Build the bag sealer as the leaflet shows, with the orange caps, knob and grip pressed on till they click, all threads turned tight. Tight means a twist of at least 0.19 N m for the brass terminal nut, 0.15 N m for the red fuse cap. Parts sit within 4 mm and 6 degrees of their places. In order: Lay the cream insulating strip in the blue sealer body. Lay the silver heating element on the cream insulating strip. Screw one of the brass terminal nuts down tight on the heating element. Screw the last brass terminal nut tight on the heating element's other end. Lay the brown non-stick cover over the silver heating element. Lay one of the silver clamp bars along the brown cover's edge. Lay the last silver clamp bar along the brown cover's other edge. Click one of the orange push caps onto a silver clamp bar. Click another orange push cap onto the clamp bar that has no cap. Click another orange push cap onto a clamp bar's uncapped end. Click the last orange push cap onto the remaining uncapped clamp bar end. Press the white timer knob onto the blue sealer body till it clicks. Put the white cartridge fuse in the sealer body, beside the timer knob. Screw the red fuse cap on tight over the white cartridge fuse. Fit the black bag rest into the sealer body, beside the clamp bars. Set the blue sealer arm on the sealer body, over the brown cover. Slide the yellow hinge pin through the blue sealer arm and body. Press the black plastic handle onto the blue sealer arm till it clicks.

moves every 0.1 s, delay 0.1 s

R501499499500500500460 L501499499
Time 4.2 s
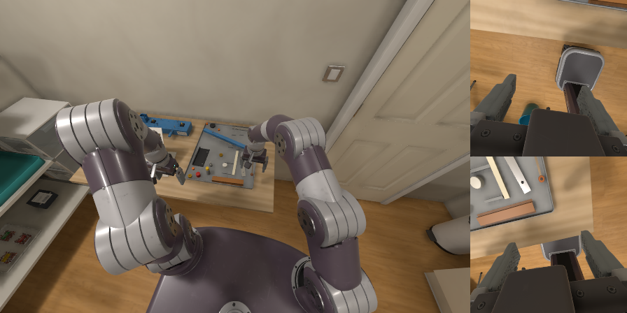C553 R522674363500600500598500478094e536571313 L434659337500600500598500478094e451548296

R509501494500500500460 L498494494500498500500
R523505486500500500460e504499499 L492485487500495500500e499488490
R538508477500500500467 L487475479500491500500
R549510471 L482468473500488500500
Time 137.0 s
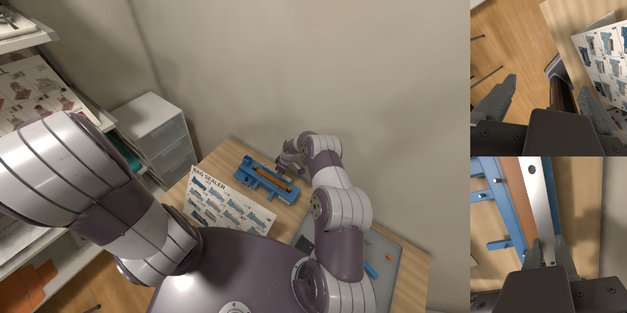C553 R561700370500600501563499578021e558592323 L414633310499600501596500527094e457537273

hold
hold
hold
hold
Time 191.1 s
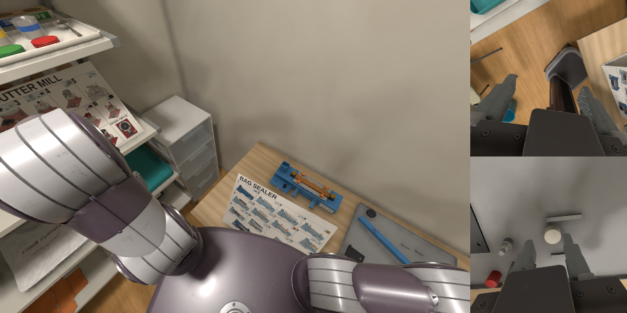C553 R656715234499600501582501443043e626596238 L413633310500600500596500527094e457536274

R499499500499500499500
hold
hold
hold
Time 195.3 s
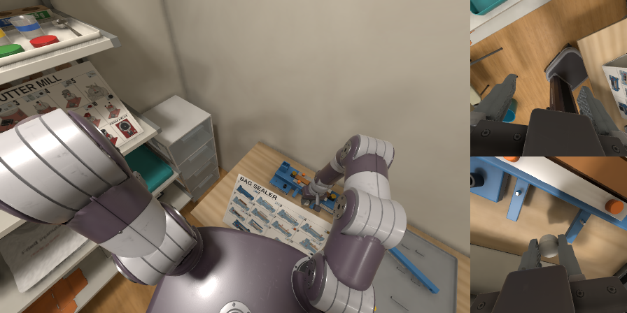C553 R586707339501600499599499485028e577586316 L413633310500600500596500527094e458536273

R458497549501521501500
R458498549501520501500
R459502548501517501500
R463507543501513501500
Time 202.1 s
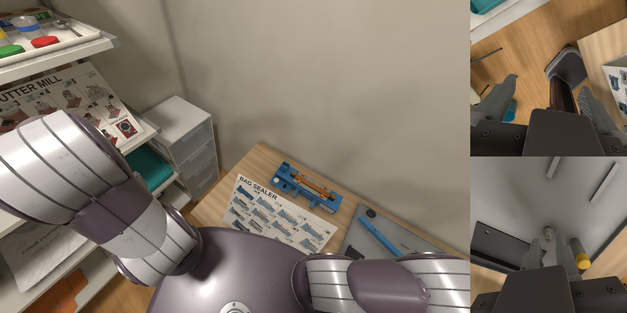C553 R637713245501600500497500400023e623588246 L413633310500600500596500527094e457537274

R500507500
R499514500
R499514501
R500509501
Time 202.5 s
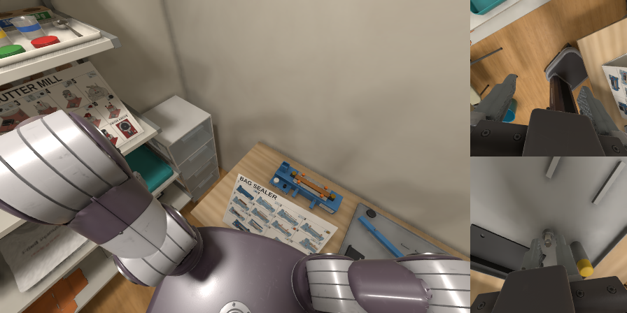C553 R637718245500600500497500400023e624592246 L413633310500600500596500527094e457537274

R499504500
R499501500500500500477
hold
hold
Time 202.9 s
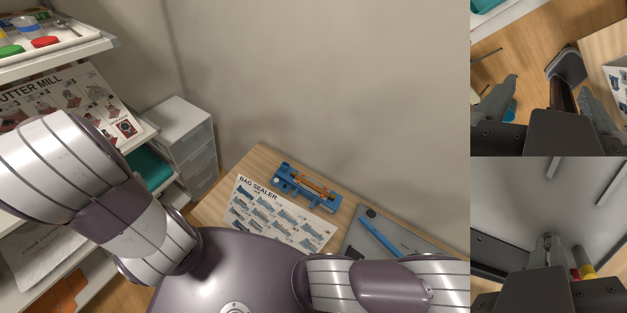C553 R637719245500600500497500400009e625594246 L413633310500600500596500527094e457537274

R499499500
R499498500
R499490500
R499479501
R499465503500499500500
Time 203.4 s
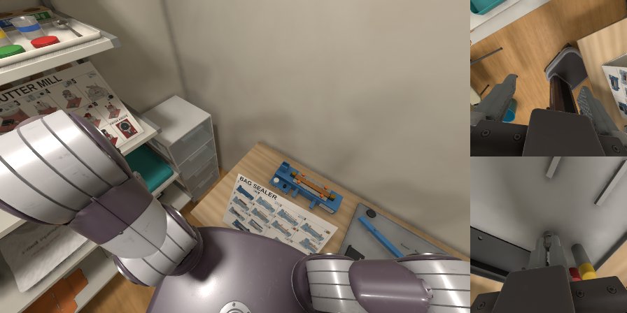C553 R637716245501600500497500400009e623589246 L413633310500600500596500527094e457537274

R498457508500497500500
R495465528500492501500
R493478549500486501500
R491488560500482500500
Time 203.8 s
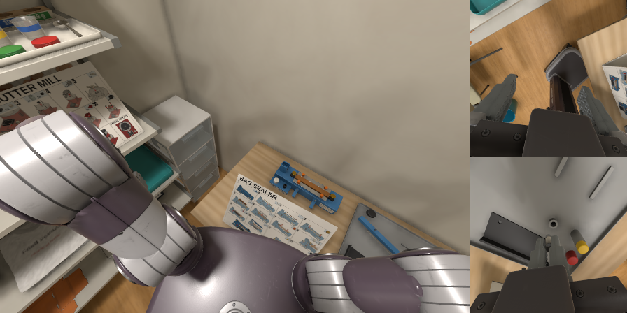C553 R636701254501600500505500400009e618576256 L413633310500600500596500527094e458537274

R489494563501482501500
R487497563501482501500
R485498562501481500500
R481498561501480500500
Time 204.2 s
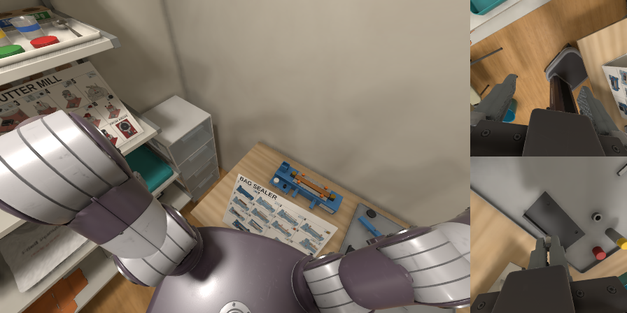C553 R631699280501600499532499405009e612575275 L413633310500600500596500527094e457537273

R478498560501479501500
R476499558501478501500
R472499557501477501500
R469499556501476500500
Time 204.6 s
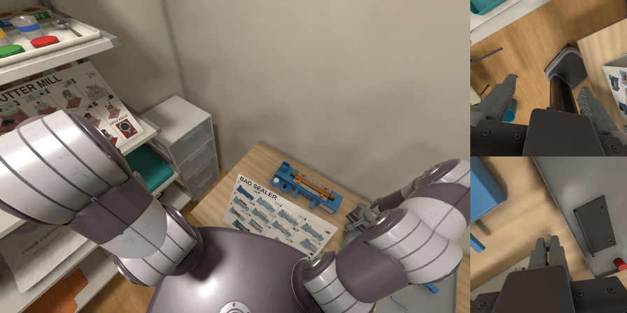C553 R622698305501600499560499420009e602576293 L413633310500600500596500527094e457537273

R465499554501476500500
R462498550501478501500
R459498549501478501500
R456499546501480501500
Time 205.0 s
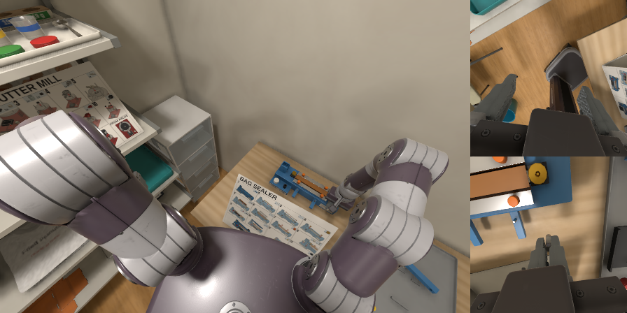C553 R607698328501600499584499445009e589577306 L413633310500600500596500527094e457537273

R453499545501481501500
R453500542501484501500
R452501540501485501500
R452505538501487501500
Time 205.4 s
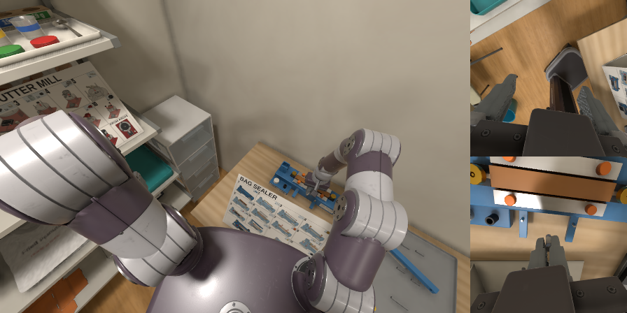C553 R587698347501600499595499469009e574581316 L413633310500600500596500527094e458537273

R456509533501489501500
R468513523501492501500
R482514513501495501500
R492510505
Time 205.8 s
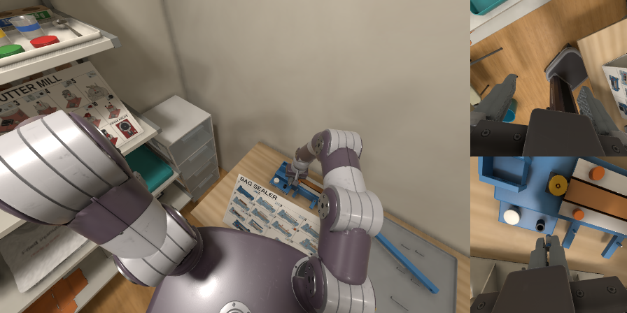C553 R572702359501600500599499483009e565588321 L414633310500600500596500527094e458537273

hold
hold
hold
R500502500
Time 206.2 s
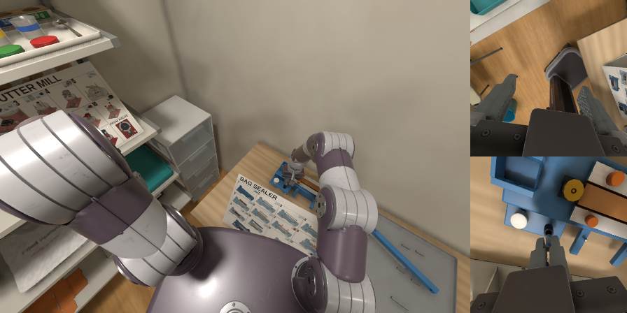C553 R570704360500600501599500484009e564589322 L413633310500600500596500527094e458537273

R500505500500499500500
R500507500
R500508499
R500509499
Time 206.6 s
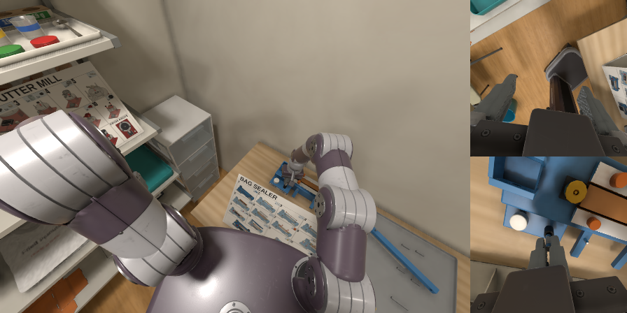C553 R570707361500600500599500485009e565592323 L413633310500600500596500527094e458537273

R500511499
R500510499
R500509499
R500505499
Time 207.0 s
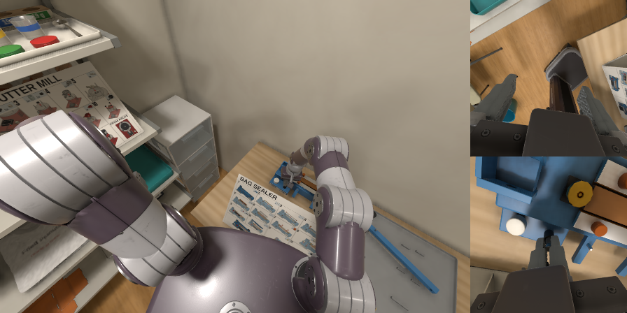C553 R570711361500600500599500485009e565596323 L413633310500600500596500527094e458537273

hold
hold
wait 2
R500499499500500500510
R500499499500500500508
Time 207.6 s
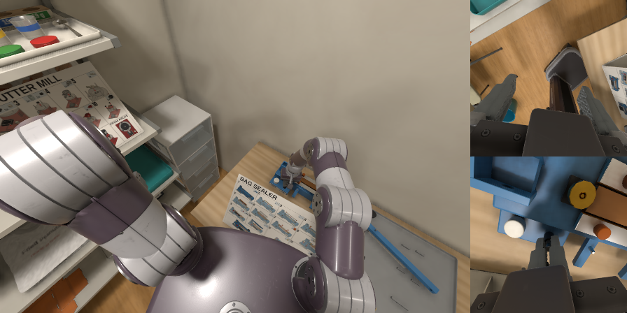C553 R570712361500600501599500485009e565596324 L413633310500600500596500527094e458537273

hold
hold
R501491499
R501477499
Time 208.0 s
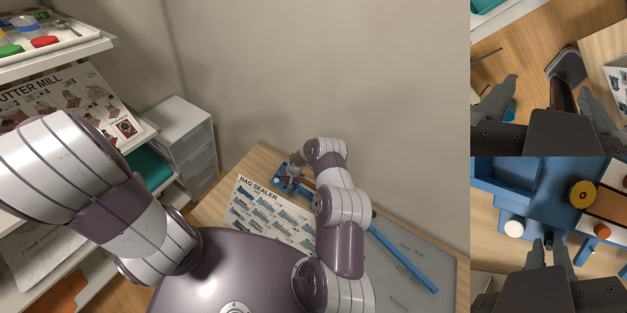C553 R570712361500600500599500485017e565595323 L413633310500600500596500527094e458537273

R509472489500499500523
R524478472500497500500
R535488459500495500500
R540496454500493500500
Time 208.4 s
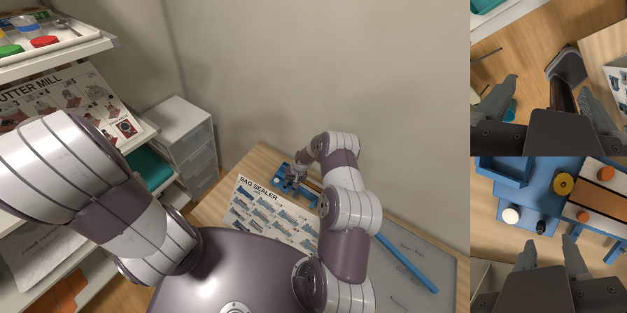C553 R577702353500600501599500488040e571584317 L414633310500600500596500527094e458537273

R540501452499493500500
R538504450499492500500
R535505448499491499500
R533504447499491499500
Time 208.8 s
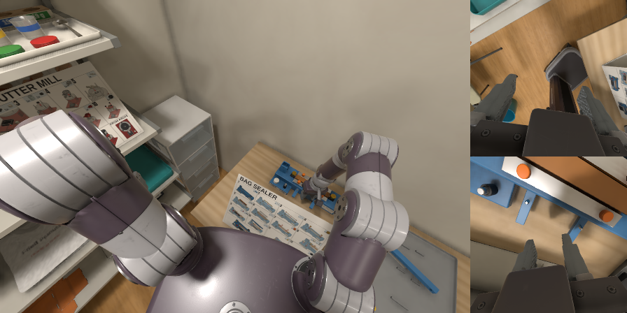C553 R594703332499600501600501500040e585581309 L413633310500600500596500527094e457537273

R531505445
R527505444500504499500
R523505442499512499500e535500473 Le500501500
R520505440499517500500
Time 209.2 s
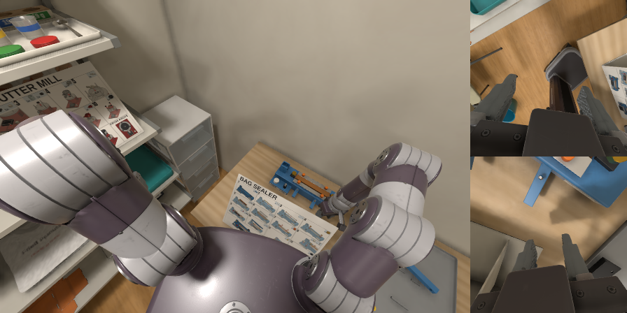C553 R606705309500600501600500501040e600580297 L413633310500600500596500527094e457537273

R517505440500517500500
R513504441500515500500
R509504439499509500500
R505505438499501499500
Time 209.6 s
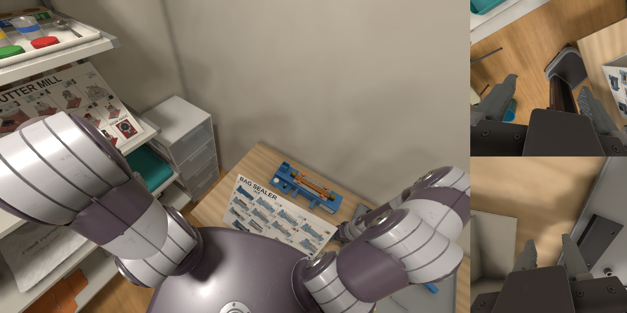C553 R613708283500600501598501478040e612582278 L413633310500600500596500527094e457537273

R502505439499495499500
R500506438499493499500
R498507439499493500500
R497508443499494500500
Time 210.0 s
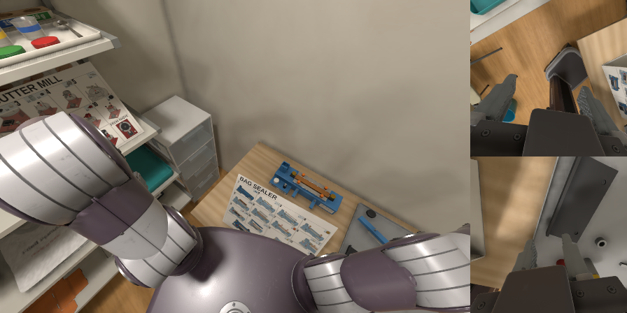C553 R614711256500600502599500485040e619585252 L413633310500600500596500527094e457537273

R497510453498495499500
R497511467498497499500
R498509482
R499504494499499500500
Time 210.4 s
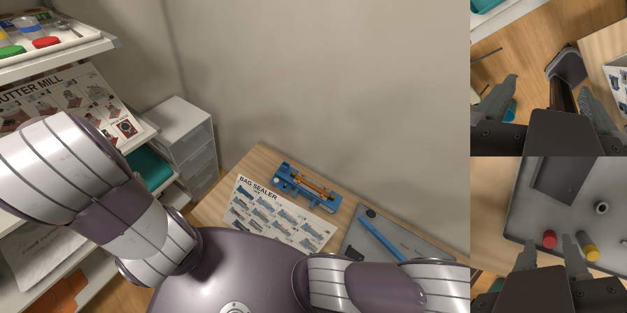C553 R613715239500600501600500491040e619589236 L413633310500600500596500527094e457537274

R499501499
hold
hold
hold
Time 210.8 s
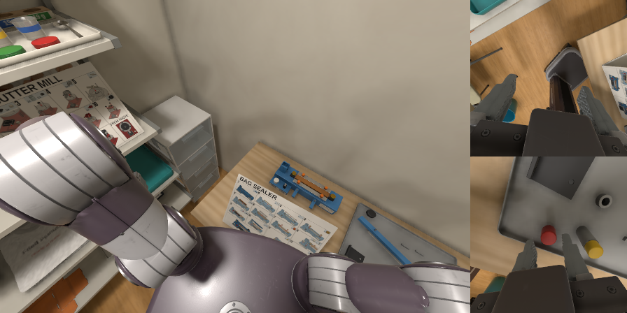C553 R613716237500600501600500491040e619589236 L413633310500600500596500527094e457537274

hold
R500500501
hold
R499499501
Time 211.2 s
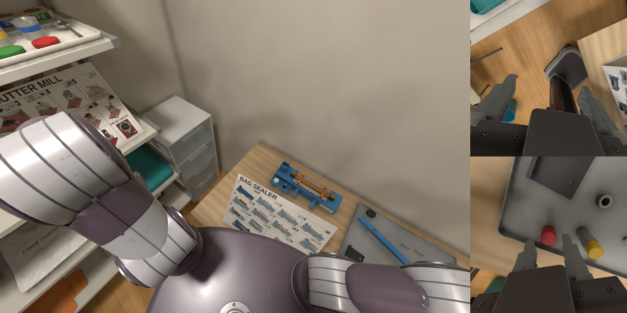C553 R613716238500600500600500491040e619590236 L413633310500600500596500527094e457537274

hold
hold
R500507501
R500514501
R500514500
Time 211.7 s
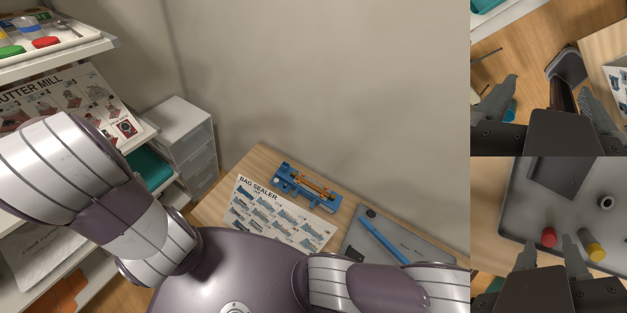C553 R613719238500600500600500491040e620593236 L413633310500600500596500527094e457537274

R500509500
R499505501
R499501501500500499460
R499499500
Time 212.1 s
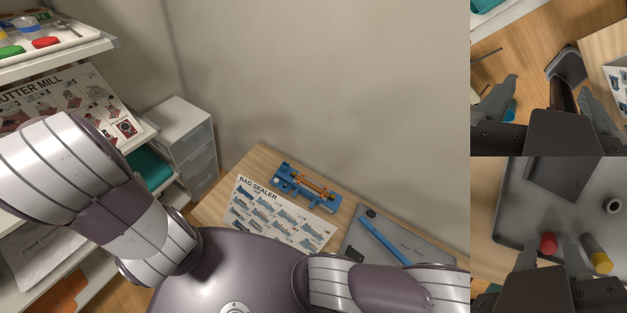C553 R613722238501600501600500491040e621596236 L413633310500600500596500527094e457537274

hold
hold
R500498501
R500492503499499500500
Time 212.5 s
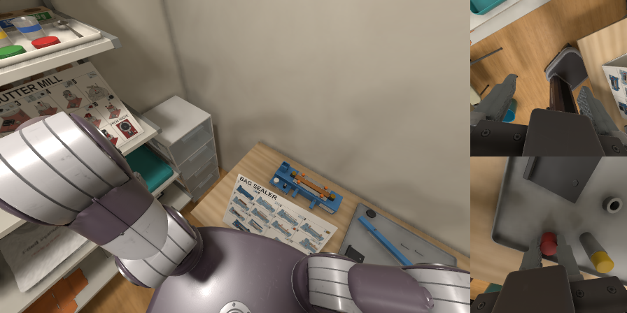C553 R613722238501600501600499491026e621595236 L413633310500600500596500527094e457537274

R500485509499497500500
R501482524500493500500
R502482539501489500500
R502485551501485501500
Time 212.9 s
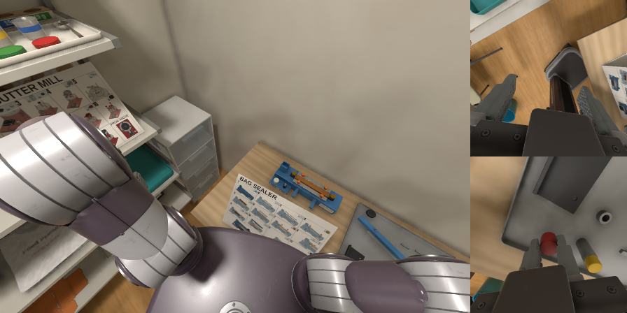C553 R614715248501600500600499502026e620588248 L413633310500600500596500527094e457537274

R501488558501483501500
R500491561501480500500
R499492561501478500500
R496492562501476500500
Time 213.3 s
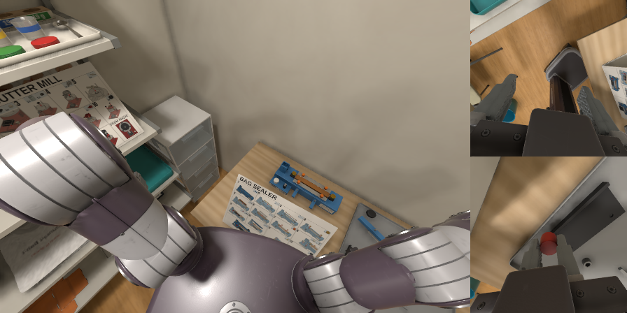C553 R614710274501600499595500531026e614584274 L413633310500600500596500527094e457537273

R493493560501476500500
R490493561501476500500
R487493560501478501500
R483492558501478501500
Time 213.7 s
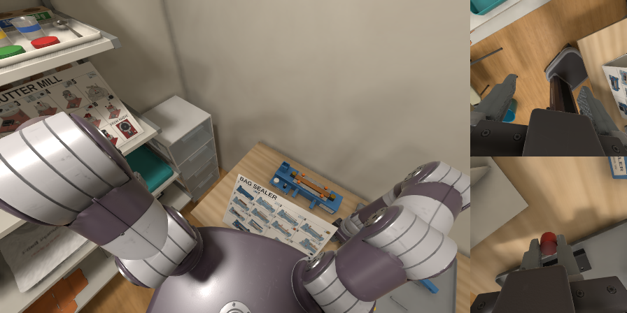C553 R609707300500600500579500561026e603581294 L413633310500600500596500527094e458537273

R480492558500477500500
R475492558501475500500
R471492556501474500500
R468493553501474500500
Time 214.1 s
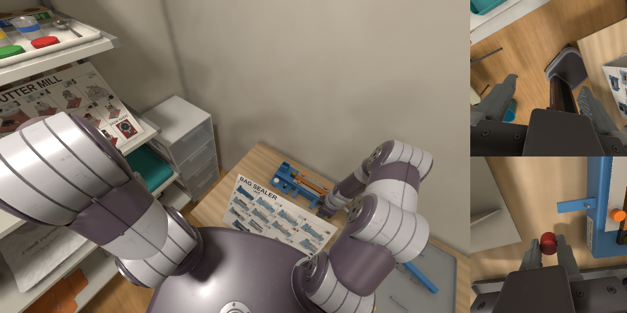C553 R599704324501600500552500586026e588581307 L413633310500600500596500527094e458537273

R465493552501475501500
R463493549501478501500
R462494547501480501500
R462496546501483501500
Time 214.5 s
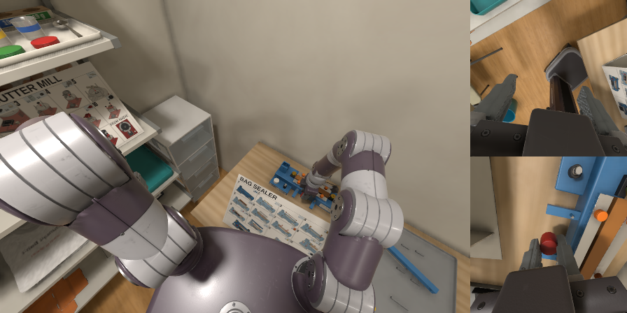C553 R583702346501600500520500598026e574582316 L413633310500600500596500527094e458537273

R464498542501485501500
R472503531501489500500
R482506519501493500500
R492504509
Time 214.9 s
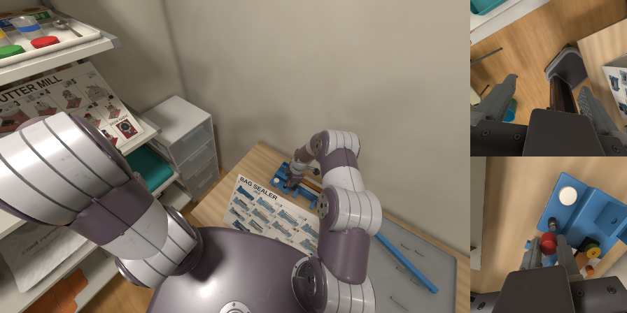C553 R571703360501600500503500600026e565588321 L413634310500600500596500527094e458537273

R498501503
hold
hold
hold
hold
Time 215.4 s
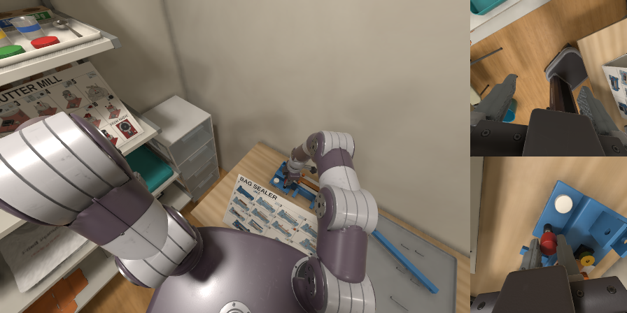C553 R570703361500600501502499600026e564589322 L413633310500600500596500527094e458537273

R501499498
hold
hold
hold
R501505499
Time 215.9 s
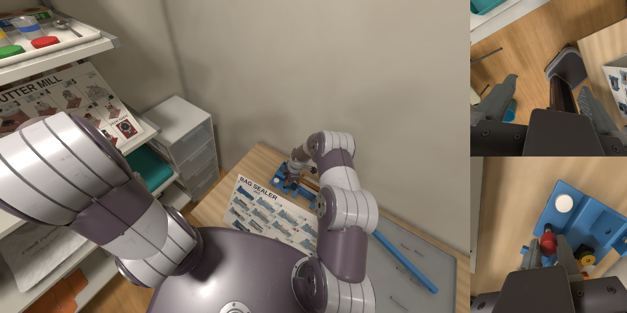C553 R570703361500600501502499600026e564588322 L413633310500600500596500527094e458537273

R500511499
R500512499
R500510499
R500509498
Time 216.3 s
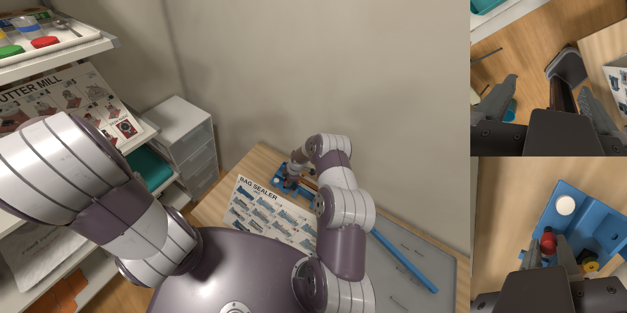C553 R570708360500600500502500600026e564593323 L413633310500600500596500527094e458537273

R500508498
R501505499
hold
hold
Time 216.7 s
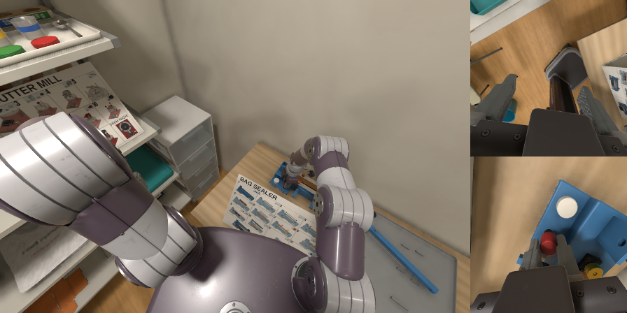C553 R570710361500600501502499600026e565595323 L413634310500600500596500527094e458537273

R501500499500523501500
R501500499500547501500
R501500499500557500500
R501500499499556500500
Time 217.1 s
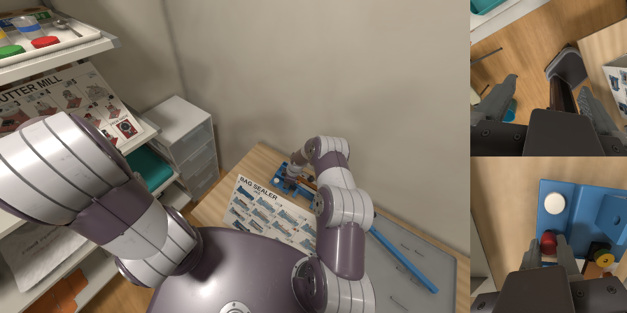C553 R570710361500600501555499584026e565595323 L413634310500600500596500527094e458537273

R501500499499557500500
R501500499500556500500
R501500499500556500500
R501500499500556500500
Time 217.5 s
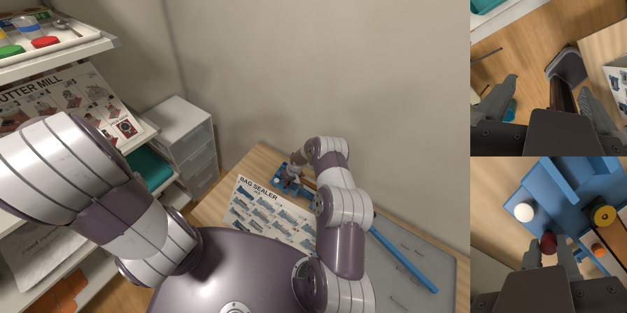C553 R570710361500600500599500513026e565595323 L413634310500600500596500527094e458537273

R501500499500556500500
R500500499500556500500
R500500499500557500500
R500500499500557500500
